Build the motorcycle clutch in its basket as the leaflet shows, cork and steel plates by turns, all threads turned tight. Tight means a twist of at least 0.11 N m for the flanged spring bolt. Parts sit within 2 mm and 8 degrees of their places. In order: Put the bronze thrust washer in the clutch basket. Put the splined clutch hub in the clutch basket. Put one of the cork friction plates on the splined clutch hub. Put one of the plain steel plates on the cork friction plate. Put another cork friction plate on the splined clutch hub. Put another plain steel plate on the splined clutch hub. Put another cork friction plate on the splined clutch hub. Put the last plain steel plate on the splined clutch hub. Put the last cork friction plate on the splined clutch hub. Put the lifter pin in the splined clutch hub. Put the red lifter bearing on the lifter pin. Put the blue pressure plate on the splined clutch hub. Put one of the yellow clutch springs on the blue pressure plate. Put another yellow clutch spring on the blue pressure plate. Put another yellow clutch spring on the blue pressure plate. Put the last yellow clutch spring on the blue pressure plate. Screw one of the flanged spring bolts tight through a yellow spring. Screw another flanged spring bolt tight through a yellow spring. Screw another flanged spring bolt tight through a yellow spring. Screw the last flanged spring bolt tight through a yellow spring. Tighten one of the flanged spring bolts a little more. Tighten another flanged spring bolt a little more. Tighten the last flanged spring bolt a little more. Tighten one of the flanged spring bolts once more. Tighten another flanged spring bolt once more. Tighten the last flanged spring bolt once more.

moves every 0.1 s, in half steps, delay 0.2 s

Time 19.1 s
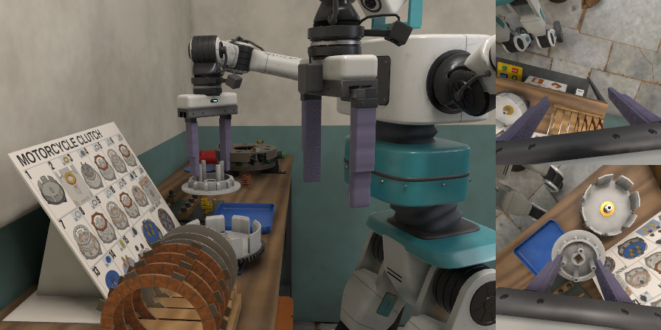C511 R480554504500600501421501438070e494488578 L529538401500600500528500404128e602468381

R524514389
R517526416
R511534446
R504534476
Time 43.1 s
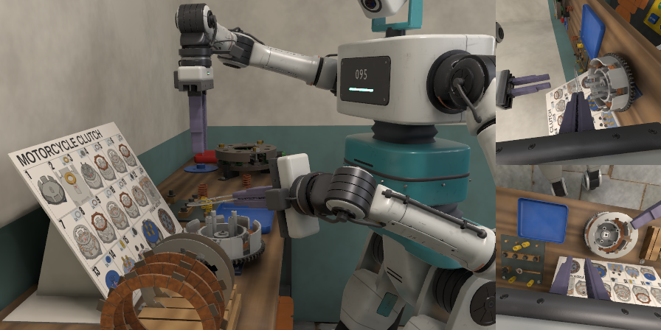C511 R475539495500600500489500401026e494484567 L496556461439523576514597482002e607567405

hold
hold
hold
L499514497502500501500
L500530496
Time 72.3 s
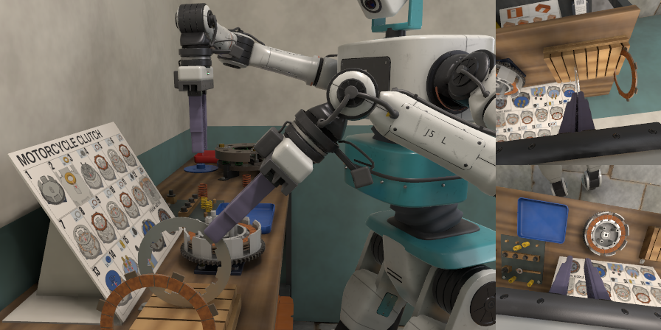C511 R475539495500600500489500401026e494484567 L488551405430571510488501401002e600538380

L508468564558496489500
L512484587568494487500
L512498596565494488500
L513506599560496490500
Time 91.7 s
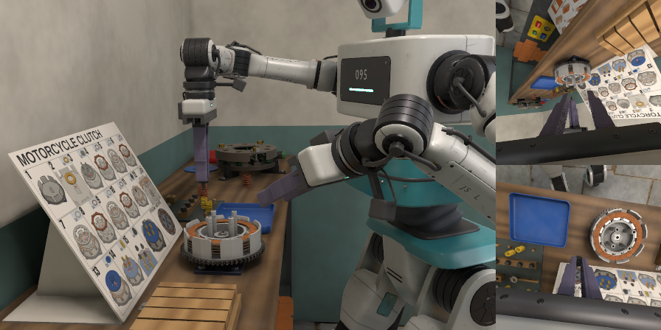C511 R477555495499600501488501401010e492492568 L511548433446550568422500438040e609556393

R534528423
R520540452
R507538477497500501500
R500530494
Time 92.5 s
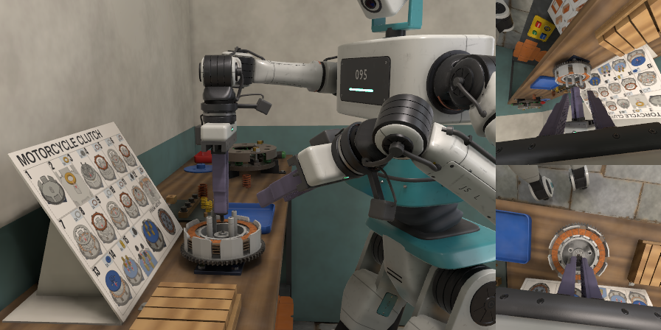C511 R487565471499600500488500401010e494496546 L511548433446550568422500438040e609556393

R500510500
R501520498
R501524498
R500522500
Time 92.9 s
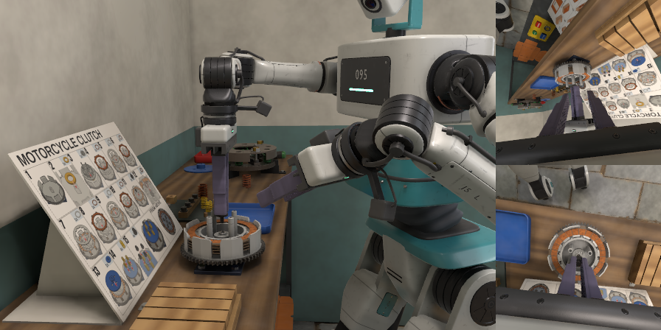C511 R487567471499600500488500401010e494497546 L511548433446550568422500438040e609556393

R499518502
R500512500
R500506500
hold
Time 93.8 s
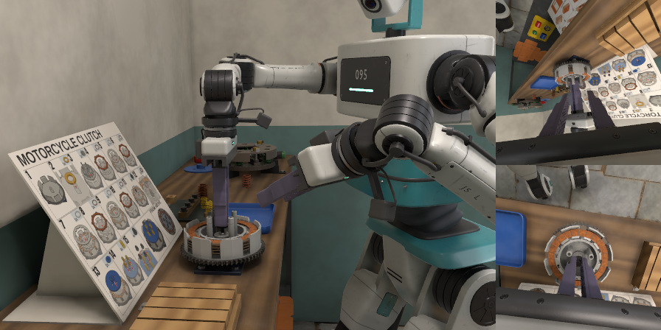C511 R487572471499600500488500401010e494500546 L511548433446550568422500438040e609556393

hold
R500502500500500500500
hold
hold
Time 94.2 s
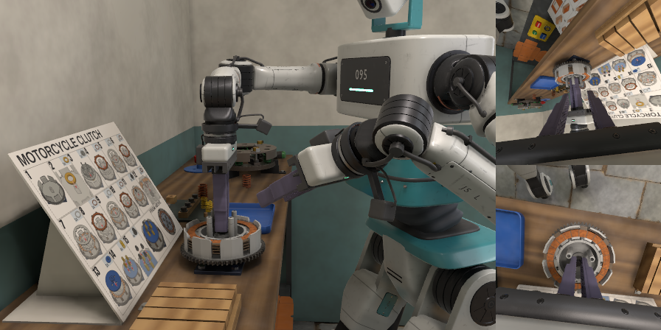C511 R487575471499600500489500401010e494501545 L511548433446550568422500438040e609556393

hold
hold
hold
R500482500
R500464500
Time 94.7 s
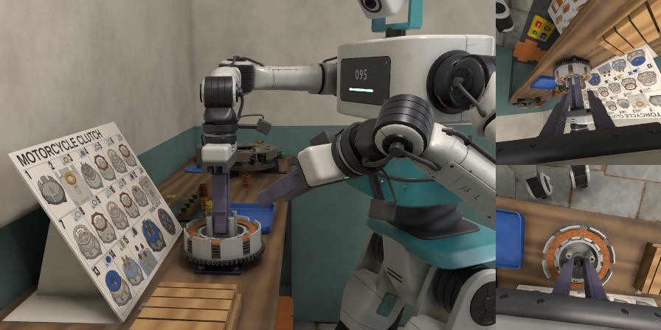C511 R487575471499600500489500401020e494501545 L511548433446550568422500438040e609556393

R499444502
R496434509500500500518
R480444537
R466464568
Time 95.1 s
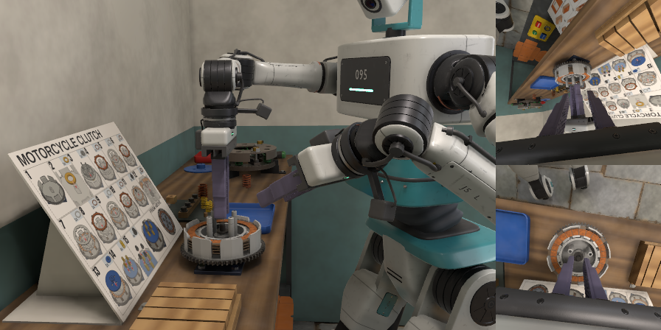C511 R487565471499600500489500401020e494498546 L511548433446550568422500438040e609556393

R454484591
R447496603501500498500e492494592
R445504607
R447508608
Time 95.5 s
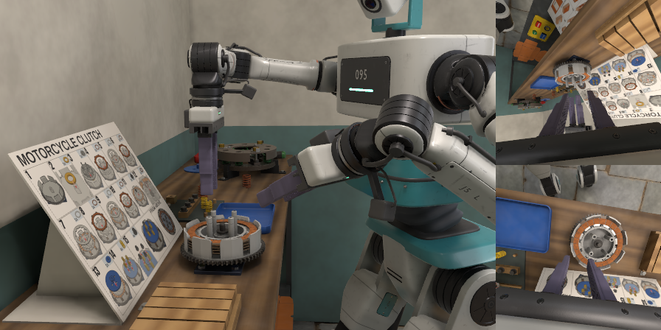C511 R479559487499600500489500401038e492494559 L511548433446550568422500438040e609556393

R446512610
R444512609
R445514607
R445516607
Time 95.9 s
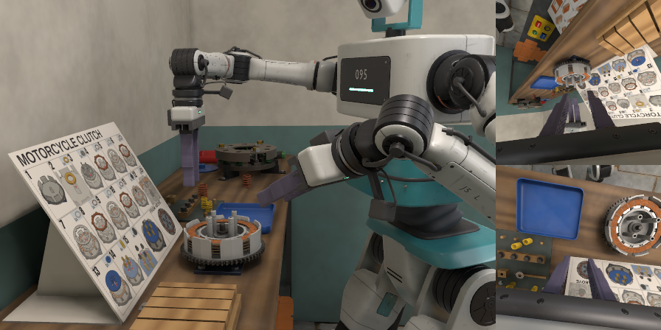C511 R467560512499600500489500401038e493495580 L511548433446550568422500438040e609556393

R448518606
R448520606
R446526605e520506545
R448532600
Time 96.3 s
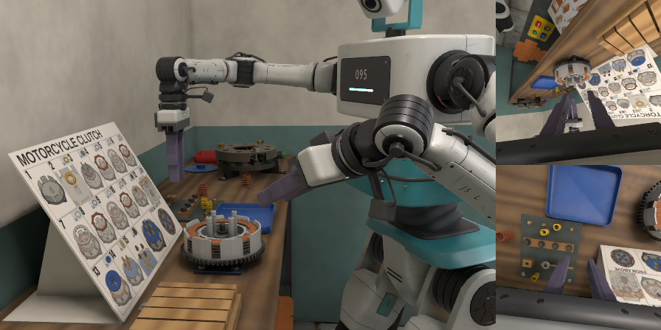C511 R455564536500600500489500401038e497498596 L511548433446550568422500438040e609556393

R457540584
R470548563
R484542533
R494530508
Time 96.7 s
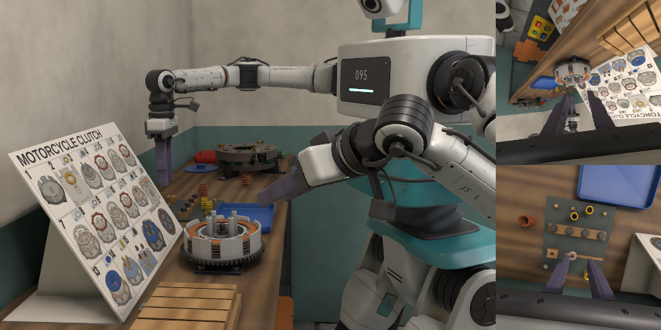C511 R445572556500600500489500401038e502501605 L511548433446550568422500438040e609556393

R498514499
R501504498500500500500
hold
R500500500
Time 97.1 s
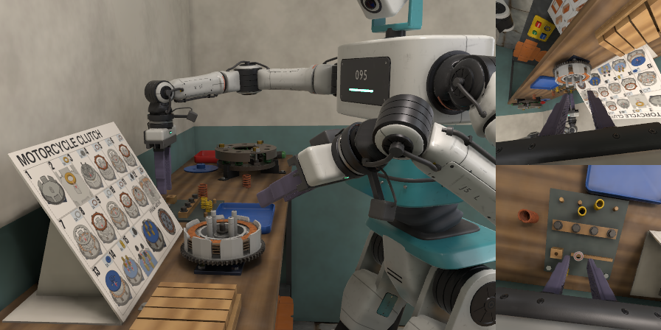C511 R443578559500600500489500401038e502504606 L511548433446550568422500438040e609556393

R500502500
R500510500
R500522500
R500534500
R500540500
R500532500
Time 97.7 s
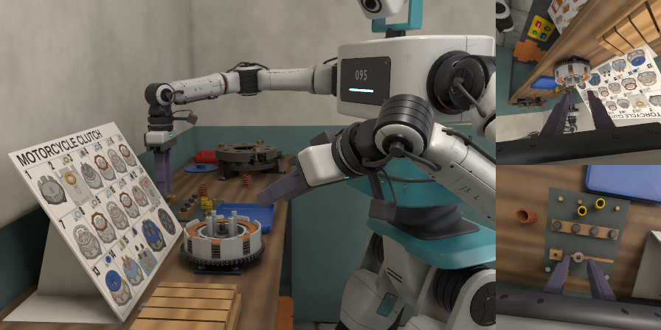C511 R443580559500600500489500401038e502505605 L511548433446550568422500438040e609556393

R500520500
R500510500
hold
hold
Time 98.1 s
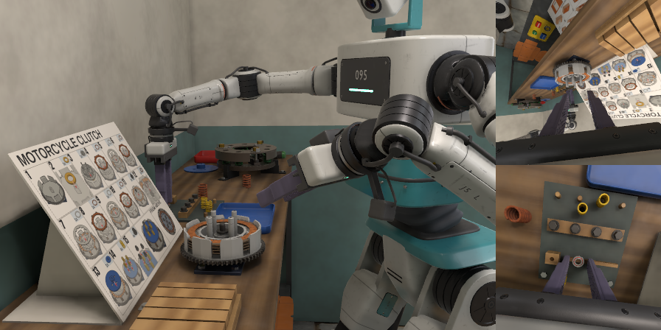C511 R443587559500600500489500401038e502507605 L511548433446550568422500438040e609556393

R500500500501500498462
hold
R500500500500500500500
hold
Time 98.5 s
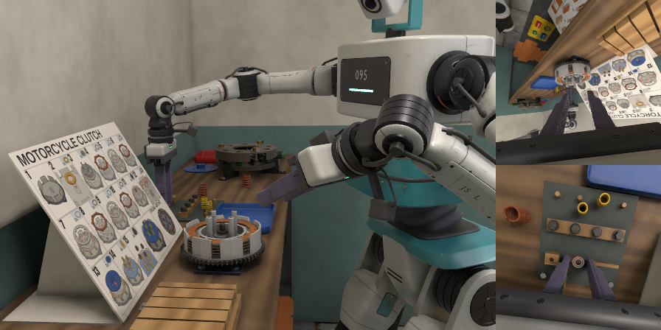C511 R443587559500600500489500401038e501508604 L511548433446550568422500438040e609556393

hold
hold
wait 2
R502482496
R508466486
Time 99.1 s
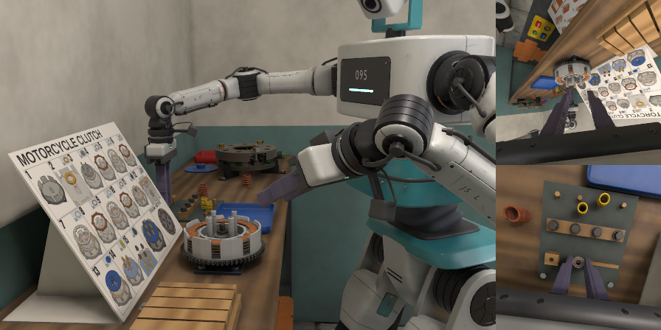C511 R443587559500600500489500401024e501508604 L511548433446550568422500438040e609556393

R523452455
R538446425
R546446404501500498500
R552454396e480472455
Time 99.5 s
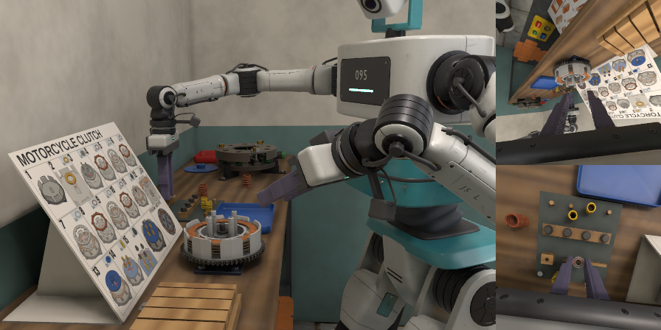C511 R447579552500600500489500401024e501505604 L511548433446550568422500438040e609556393

R555462393499500497500
R555464393
R555466393
R556468391
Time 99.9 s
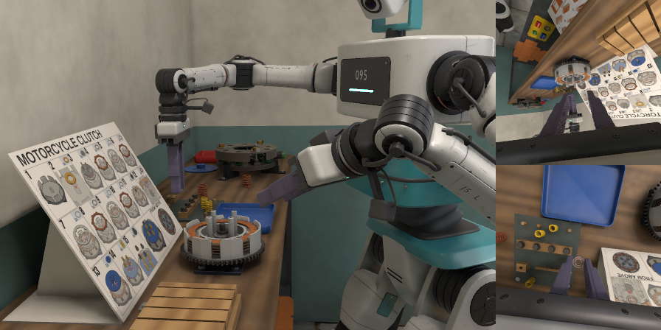C511 R458569529501600501489501401024e497500595 L511548433446550568422500438040e609556393

R554470390499500497500
R554472390
R554474390
R556476391
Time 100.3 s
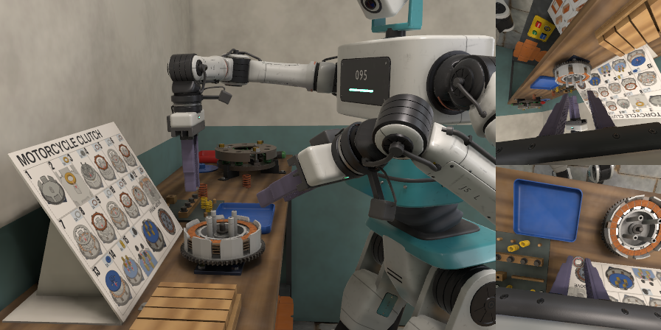C511 R469563507502600501489501401024e493496578 L511548433446550568422500438040e609556393

R555484393498498499500
R550496399
R538514423498500499500
R525532450e509510458
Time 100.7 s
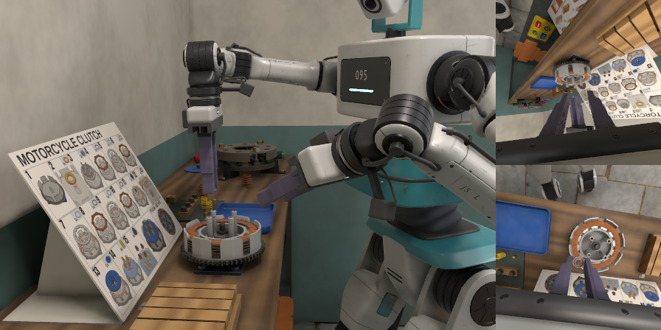C511 R483558480502600501489501401024e492494557 L511548433446550568422500438040e609556393

R510536476
R502530494
R500518500
hold
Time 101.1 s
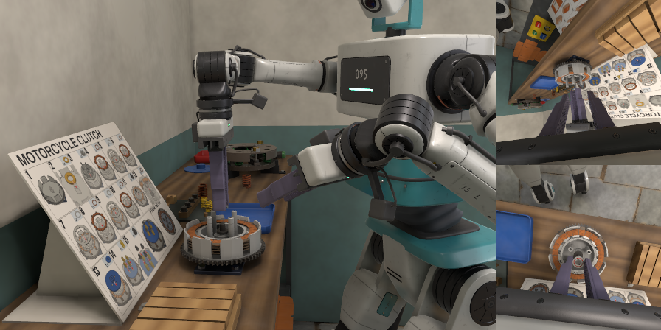C511 R487564471503600500489500401024e495496545 L511548433446550568422500438040e609556393

hold
hold
R499510502
R499522502
R500526500
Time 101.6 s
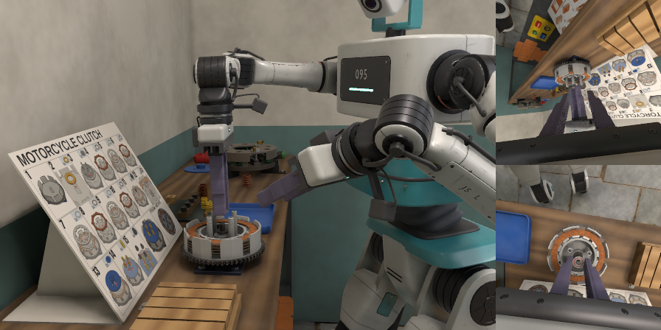C511 R487566471503600500489500401024e494497545 L511548433446550568422500438040e609556393

R500522500
R500518500
R500514500
R500508500
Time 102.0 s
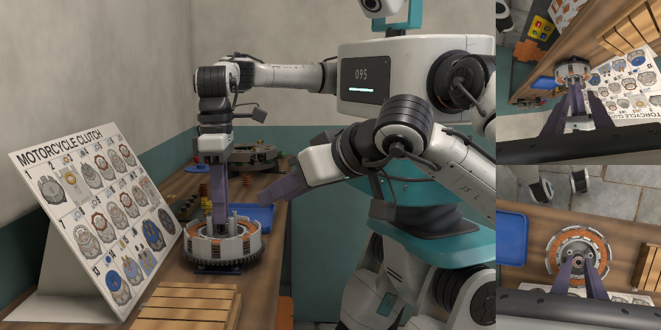C511 R487570471503600500489500401024e494499545 L511548433446550568422500438040e609556393

hold
hold
R500506500
R500512500
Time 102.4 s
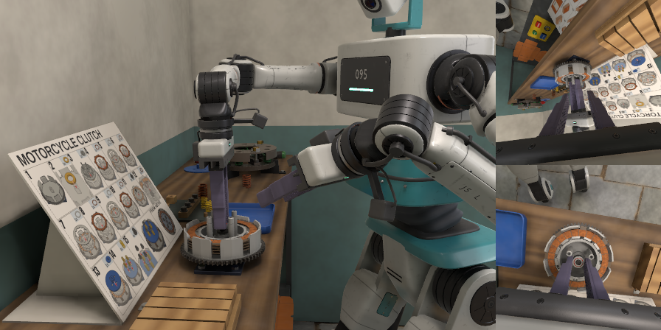C511 R487573471503600500489500401024e494501545 L511548433446550568422500438040e609556393

R500514500
R500512500
R500508500
hold
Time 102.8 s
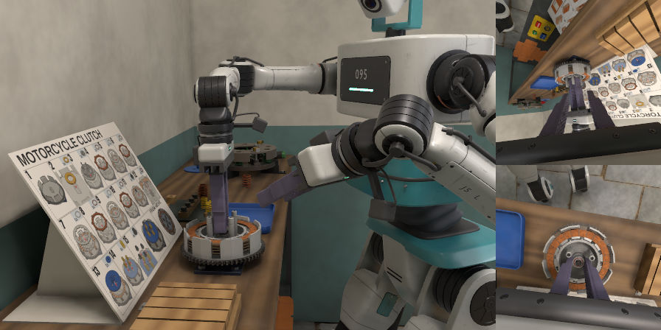C511 R487575471503600500489500401024e494502545 L511548433446550568422500438040e609556393

hold
R500502500
R500500500500500500510
R500500500500500500508
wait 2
R500496500
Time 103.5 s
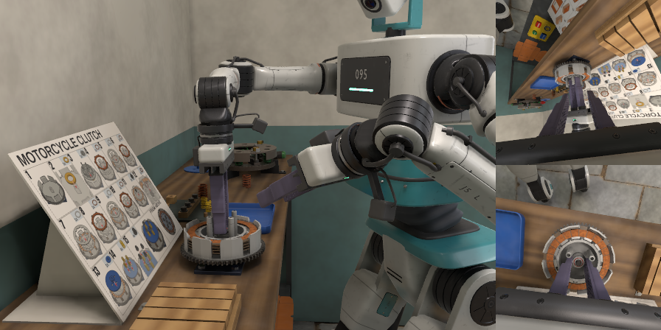C511 R487575471503600500489500401034e494502545 L511548433446550568422500438040e609556393

R500484500
R499468502
R498446504
R498430510500500500517
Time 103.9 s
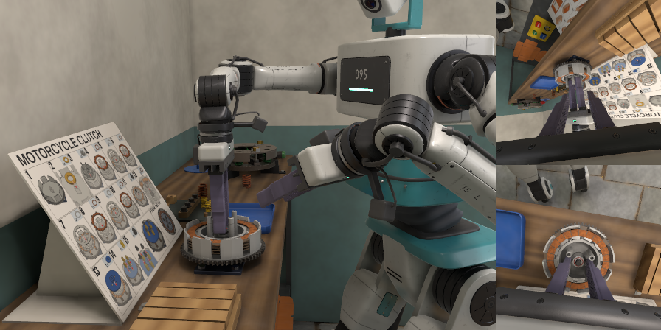C511 R487573471503600500489500401032e494501545 L511548433446550568422500438040e609556393

R497432540
R494440573
R491450596
R490458608
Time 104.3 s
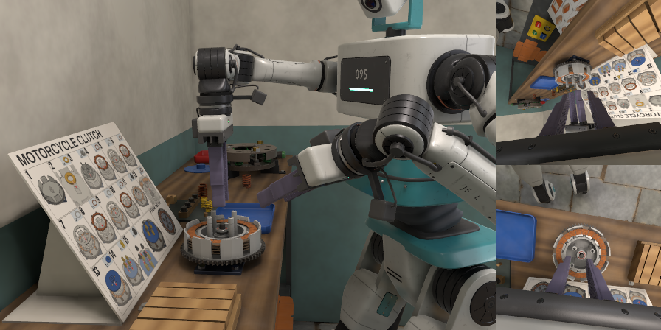C511 R487560475502600500489500401043e494494550 L511548433446550568422500438040e609556393

R490466613502500501500
R490470615e513484609
R490472615
R491474617
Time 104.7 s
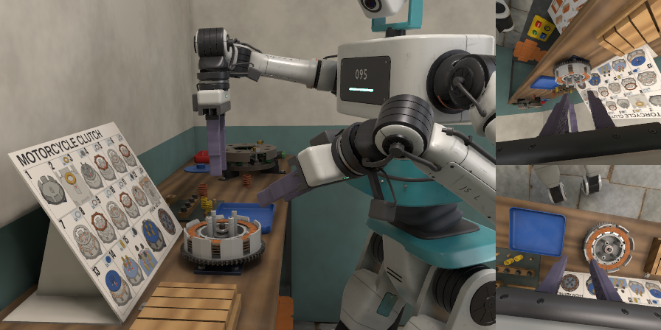C511 R485550498501600499489499401049e493490573 L511548433446550568422500438040e609556393

R489476617
R489476617
R491476617502500501500
R491478617
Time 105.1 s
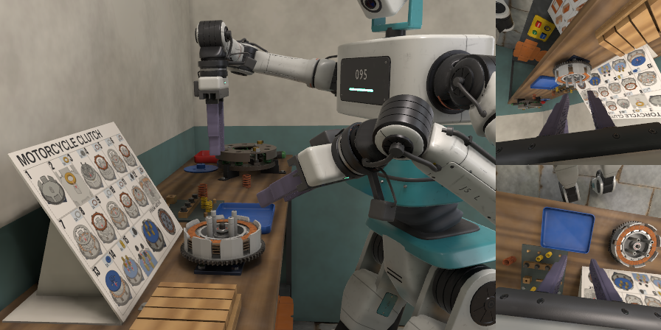C511 R482544524501600499489499401049e499489596 L511548433446550568422500438040e609556393

R489480617e555508577
R488480612e556508569
R491484600e551510555
R492488583502500501500
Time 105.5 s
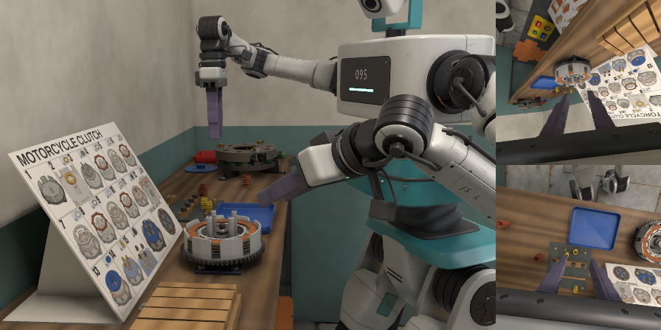C511 R481539546501600499489499401049e511491616 L511548433446550568422500438040e609556393

R493494558
R497498533
R498500514
hold
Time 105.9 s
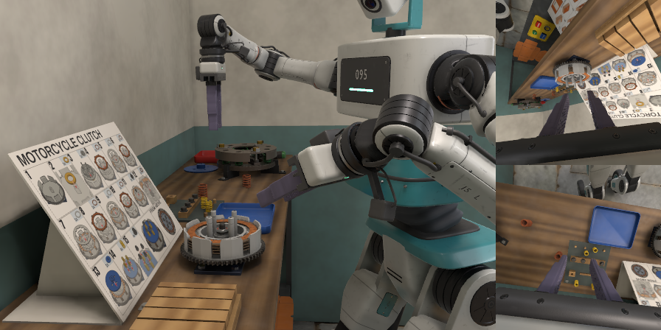C511 R479536568500600499489499401049e520494626 L511548433446550568422500438040e609556393

hold
hold
B500500502
B499500508
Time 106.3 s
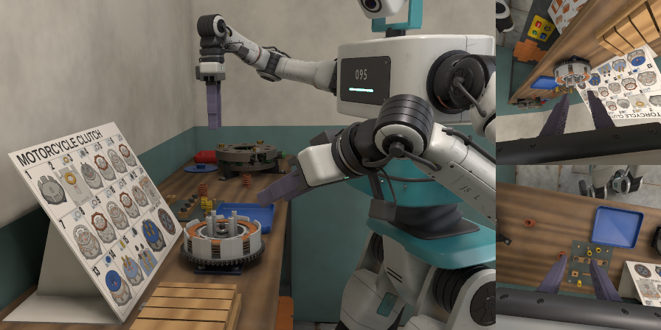C511 R478536570500600500489500401049e521494626 L511548433446550568422500438040e609556393

B498500516
B498500525
B498500534
R499500497 L501500498 B497500542
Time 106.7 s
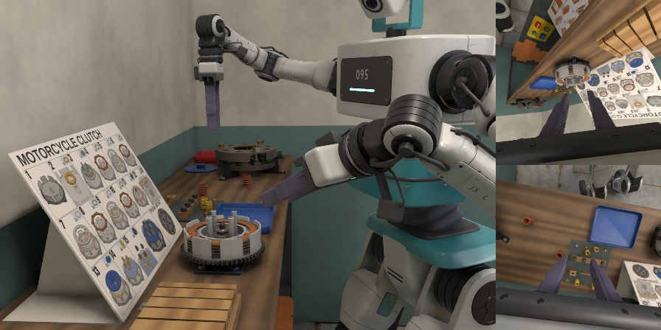C511 R477536567501600500492500400049e518494624 L513548431445550567423500436040e613556393

B496500549
B496500556
B496500562
B495499567
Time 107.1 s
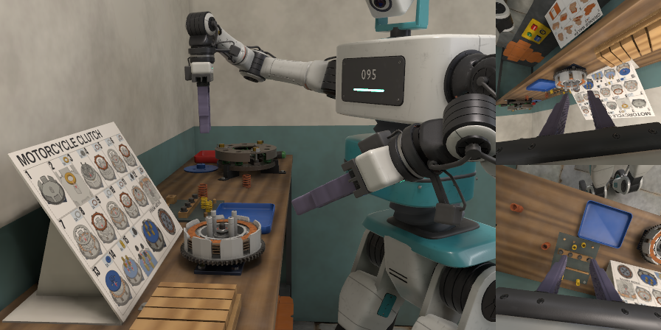C511 R473536552501600500504500400049e506494614 L525548421437550559432500427040e629556396

B494499571
R500500500 L502500501 B494500574
B495500577
B495500579
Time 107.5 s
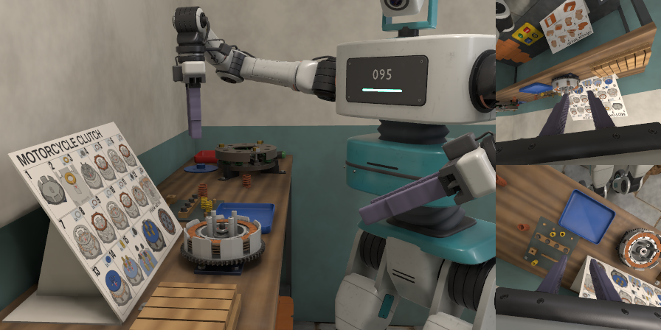C511 R469536526501600500525500403049e489494594 L547548409426550545448500414040e654556406

R500500500 B494499579
B494499579
B494500578
B495500576
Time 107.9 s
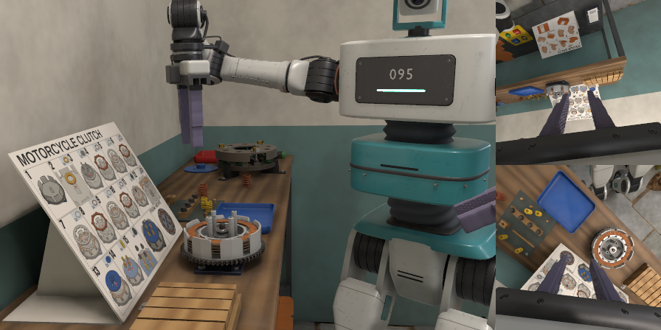C511 R472536495501600501547500412049e474494565 L576548401417550525471500404040e680556424

B495500572
B495499568
B495499563
B496500558
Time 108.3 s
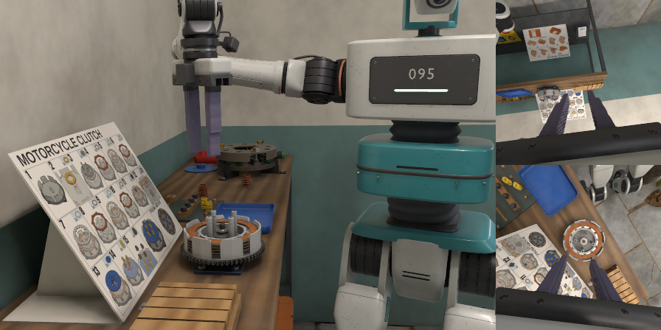C511 R481536467500600501567500426049e468494536 L605548400413550505494500400040e701556447

B496500551
R500500500 B497500544
B497500536
R497500501 L498500499 B498500528
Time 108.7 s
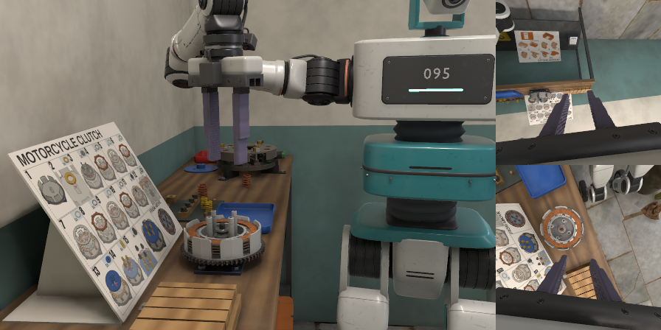C511 R493536447500600501579500439049e467494513 L627548404414550489512500401040e713556468

L498500499 B499500520
B499500511
R499500502 L498500499 B497500503
B489500500
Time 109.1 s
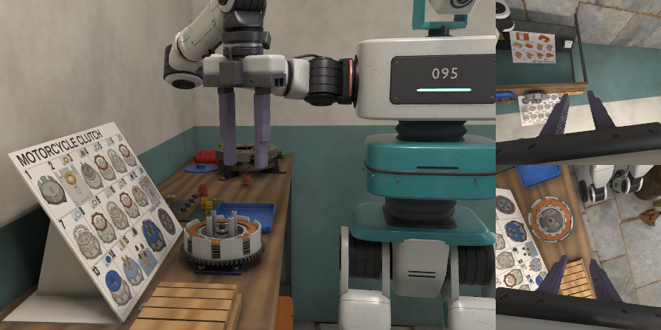C511 R500536438500600501585500447049e468494501 L638548408415550481522500402040e717556479

B476500500
B462500501
B451500501
B444500500
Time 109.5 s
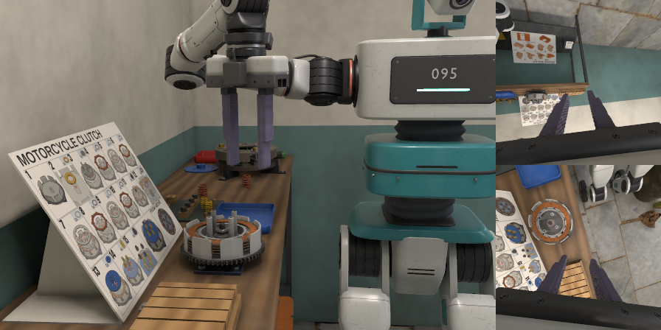C511 R501536441500600501585500447049e469494506 L639548411415550481522500402040e718556484

B442500500
B444500501
B450500501
B459500501
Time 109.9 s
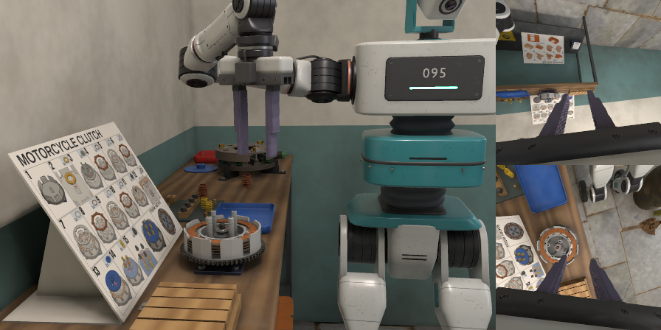C511 R506536466500600500585500447049e473494529 L643548436415550481522500402040e722556508

B471500500
L499502497 B485500500
B497500497
B503500487
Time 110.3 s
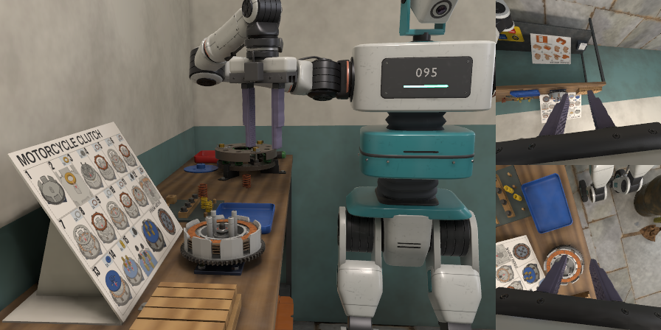C511 R509536485500600500585500447049e476494547 L647548456416550480523500403040e725556527

B504500472
R497500501500502500500 L497500501 B504500459
R497500503 B505500448
L498500499 B507499439
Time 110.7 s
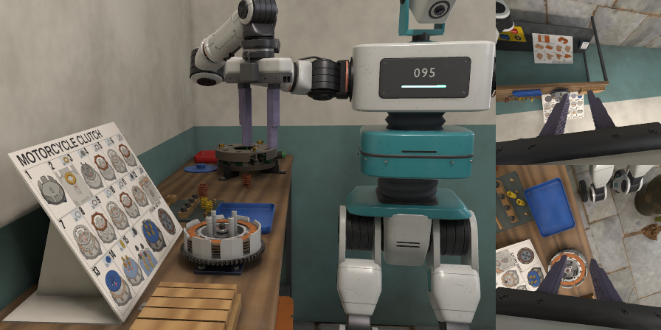C511 R507536488500600500584500445049e476494553 L644548454415550483520500402040e724556522

B508499432
B508499429
B507500429
B507500433
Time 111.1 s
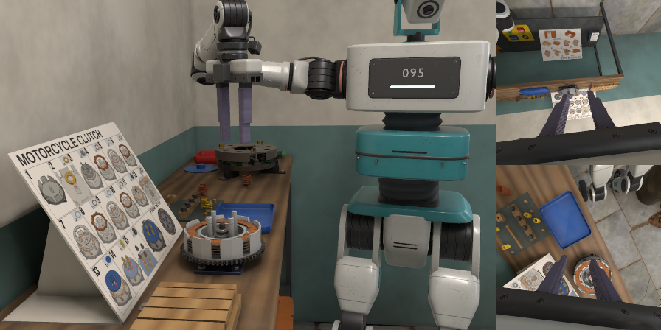C511 R492536508500600500570500429049e474494576 L619548448413550500500500400040e712556500

B507500439
B506499448
B505499459
B503500472
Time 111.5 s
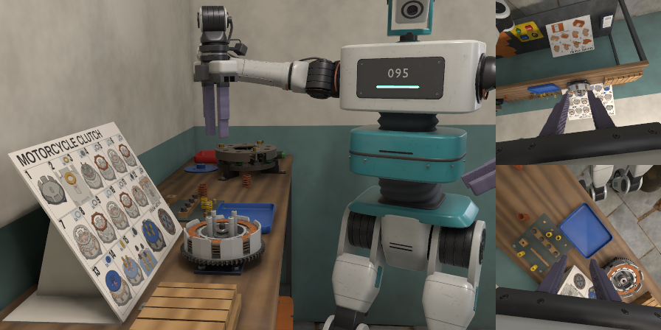C511 R481536531500600500554500416049e479494602 L593548446415550518479500402040e695556477

B502500486
R503500497 L504500500
L503500499
hold
